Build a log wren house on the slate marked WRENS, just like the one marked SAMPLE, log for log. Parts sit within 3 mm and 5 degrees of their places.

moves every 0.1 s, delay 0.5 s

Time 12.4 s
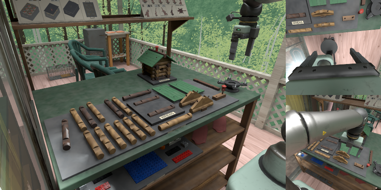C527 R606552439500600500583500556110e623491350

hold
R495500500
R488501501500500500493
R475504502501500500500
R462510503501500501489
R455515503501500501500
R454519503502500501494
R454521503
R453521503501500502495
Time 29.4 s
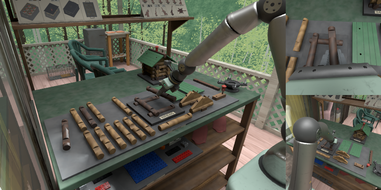C527 R525610462459579546576501565026e590502383

R500500500
hold
hold
hold
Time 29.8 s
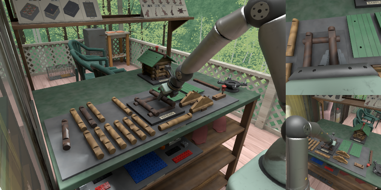C527 R526614461465579551583501556026e584503379

R500503500501500499500
R500506500502501498500
R500508500502501498500
R500508500
R501509501
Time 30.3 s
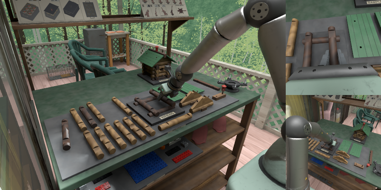C527 R526614461465579551583501556026e584503380

R501508500
R500504500
R500501500
hold
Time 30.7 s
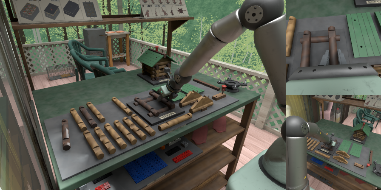C527 R526617461468579553583497555026e579505378

hold
R500500500500500500511
hold
hold
hold
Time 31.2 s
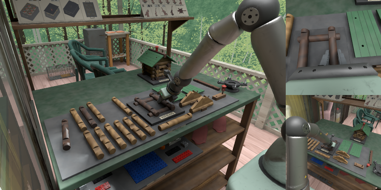C527 R526619461468579553584498555026e579506379

hold
hold
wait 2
R500493500
R499485499
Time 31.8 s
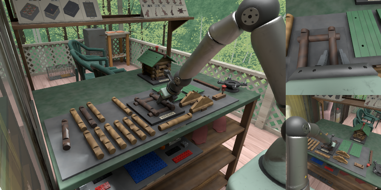C527 R526619461468579553584498555037e579506379

R498480496499500499500
R496479491497500498500
R491482482494500496500
R486488473492500495500
R480492465489500493500
R478494459486500491500
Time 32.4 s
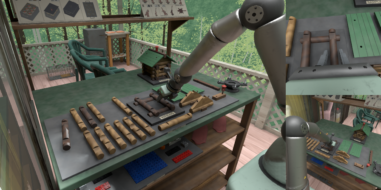C527 R525614461468579552583497555037e581504376

R477495456485500491500
R478496455486500491500
R478500456486500491500
R478505457485501491500
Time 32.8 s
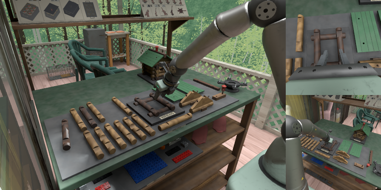C527 R518607447476589539583498555037e581502369

R480512461485501492500
R482517465487500493500
R487516475490500494500
R492512485493500496500
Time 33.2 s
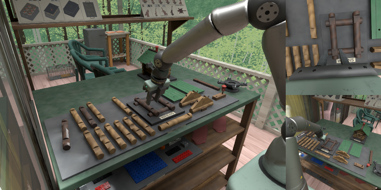C527 R508606427489598519583499556037e577504365

R497506493
hold
hold
hold
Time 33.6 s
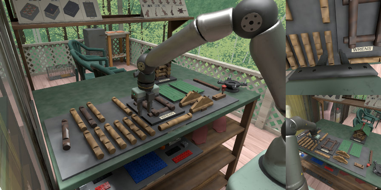C527 R501612414500600502583499555037e568510367

hold
hold
hold
R500506500
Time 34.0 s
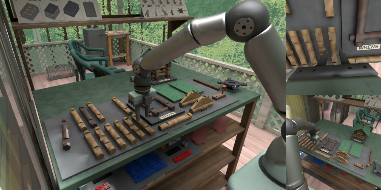C527 R501613413500600500583500555037e566511367

R500513500
R500519500499500500500
R500520500
R500518500
R500513500
R500507500
R500502500
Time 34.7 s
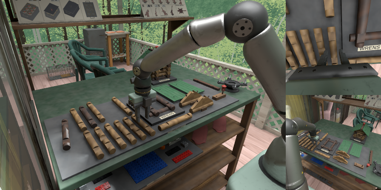C527 R501617413500600500583500555037e564512368

hold
R500499500500500499481
hold
R500500500
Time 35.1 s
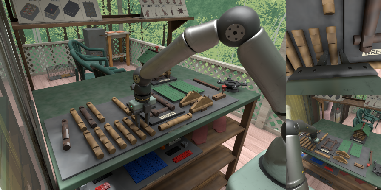C527 R501624413500600499583500555037e562515369

hold
hold
hold
R500492500
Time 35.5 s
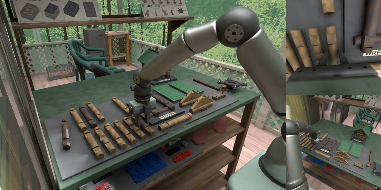C527 R501624413501600499583500555026e562515369

R500483501
R501474503500498501500
R501470506500495500500
R502475513500491500500
R501484519500487500500
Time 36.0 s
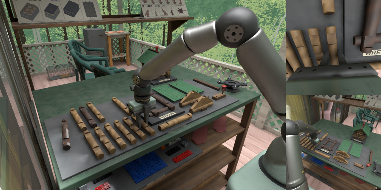C527 R501622413501600499583500555026e562514369

R502490523500484500500
R503493525501482500500
R503494525501482500500
R503493525501483500500
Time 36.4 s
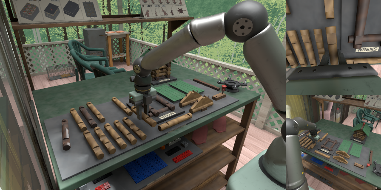C527 R502611416500600499579500562026e567511370

R502493526501483500500
R503494526501482500500
R503494526501482500500
R503493525501483500500
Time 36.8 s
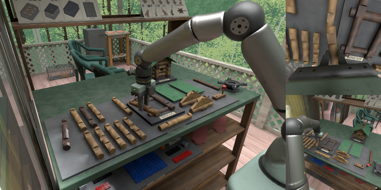C527 R503608426500600500560500580026e568512376

R503493525501483500500
R502493525501482500500
R502494526500482500500
R502495525500482500500
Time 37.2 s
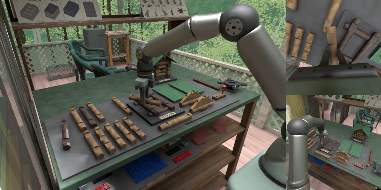C527 R504605438500600501536499593026e569513382

R503497524501483500500
R503498522501483500500
R502502520501482500500
R501506518501482500500
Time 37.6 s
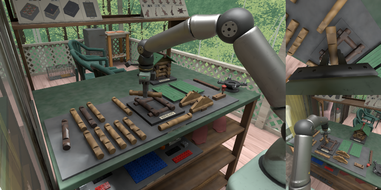C527 R505602449500600502509498600026e569516390

R501510516501483500500
R502513514501483500500
R501516511501483500500
R501518509500484500500
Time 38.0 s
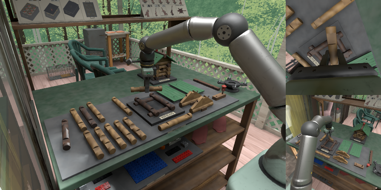C527 R506602460499600503478497598026e570520396

R500516506500488500500
R500510504501492501500
R500505501
R501501500500499500500
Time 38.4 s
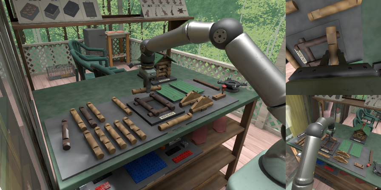C527 R507607465498600504456496590026e570524402

R500500500500500500490
hold
hold
hold
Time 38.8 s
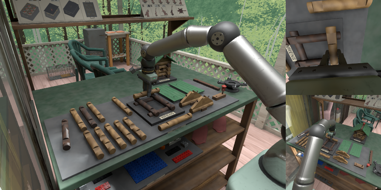C527 R507612467497600504445495583026e570525404

hold
R500502500499500499500
R500505501498500498500
R500507501
R500508500
R500508500
R500507500
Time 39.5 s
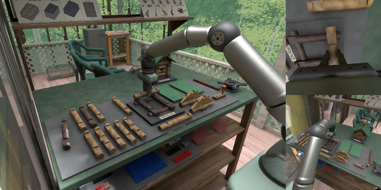C527 R507612467498600503445496583026e570526404

hold
hold
hold
R500500500500500500511
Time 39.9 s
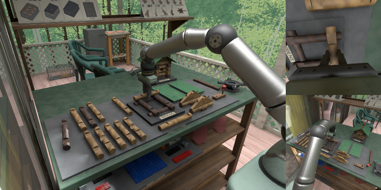C527 R507616467499600502445498583026e568528406

hold
hold
hold
hold
hold
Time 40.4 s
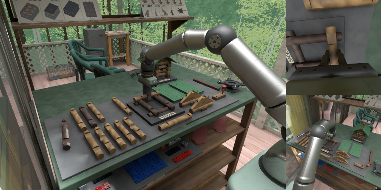C527 R507616467499600502445498583032e568528406

R500492500
R500484499
R499478496500502500500
R497478492499505500500
R495484486499509500500
R493493481500513500500
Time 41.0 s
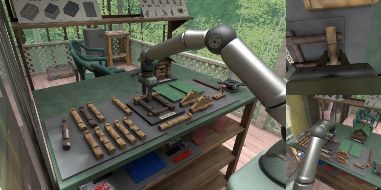C527 R507616467499600502445498583037e569528406

R491497476500516500500
R490497473500517500500e492492480
R490498473499517500500
R490498473499518500500
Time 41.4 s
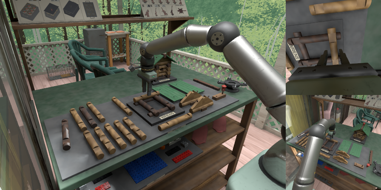C527 R506607465499600502449498586037e569524402

R491498474500518499500
R490499473500517499500
R489500472499517500500
R491500473499518500500
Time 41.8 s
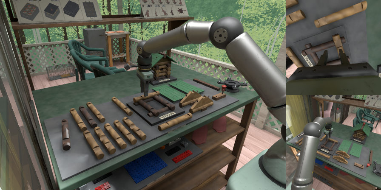C527 R501605452499600501475498597037e567521394

R490501473500518500500
R490502474500518500500
R490503474500518500500
R490504474499517500500
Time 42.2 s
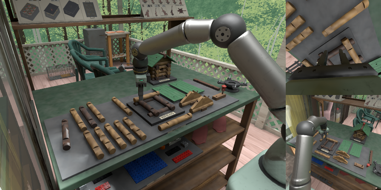C527 R497605442500600501499499600037e565518387

R490504473499517500500
R491505474500518500500
R491506473500518500500
R490507474499517500500
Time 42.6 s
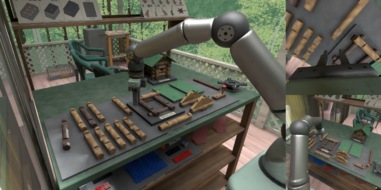C527 R493606429501600501530499595037e563517380

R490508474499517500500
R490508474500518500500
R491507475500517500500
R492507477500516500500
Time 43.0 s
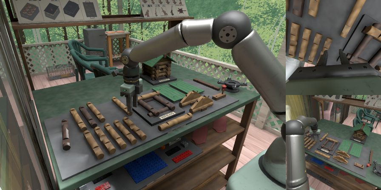C527 R488608417501600500555499584037e561517373

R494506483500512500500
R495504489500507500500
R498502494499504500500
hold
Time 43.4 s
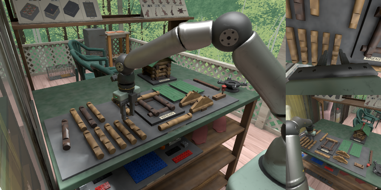C527 R485611407501600499573500568037e558518367

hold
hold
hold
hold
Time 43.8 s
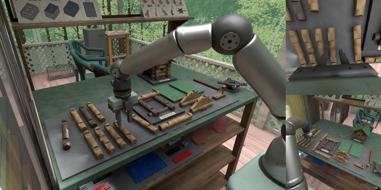C527 R482613400501600499583500556037e556519364

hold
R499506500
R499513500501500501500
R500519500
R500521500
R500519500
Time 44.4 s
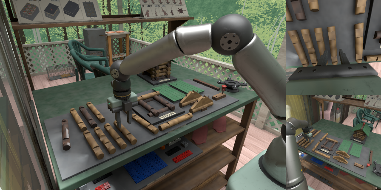C527 R482613400501600499583500555037e557518364

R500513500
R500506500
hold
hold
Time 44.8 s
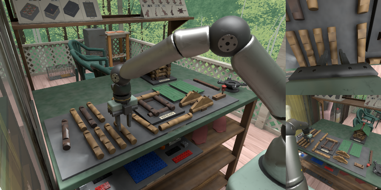C527 R482619400500600499583500555037e554521365

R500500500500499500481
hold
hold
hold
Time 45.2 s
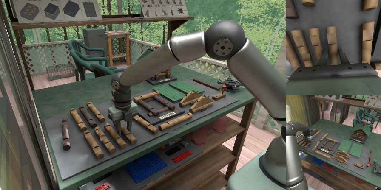C527 R482624400500600499583500555037e553522365

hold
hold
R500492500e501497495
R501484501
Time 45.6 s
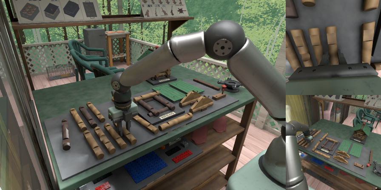C527 R482624400500600499583500556027e553522365

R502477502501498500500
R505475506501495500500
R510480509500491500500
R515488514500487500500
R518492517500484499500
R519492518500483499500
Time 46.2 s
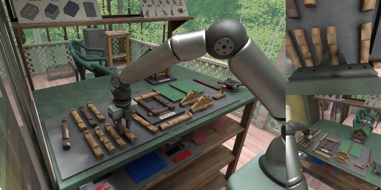C527 R482620400500600500583500556027e555519363

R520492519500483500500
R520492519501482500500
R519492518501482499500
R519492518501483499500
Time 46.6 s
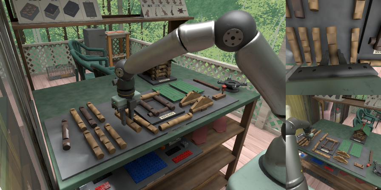C527 R488612406500600500570500572027e561515367

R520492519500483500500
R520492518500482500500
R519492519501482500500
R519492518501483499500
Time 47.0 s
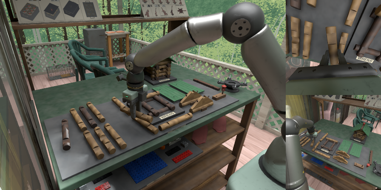C527 R497608414500600501548499588027e567511371

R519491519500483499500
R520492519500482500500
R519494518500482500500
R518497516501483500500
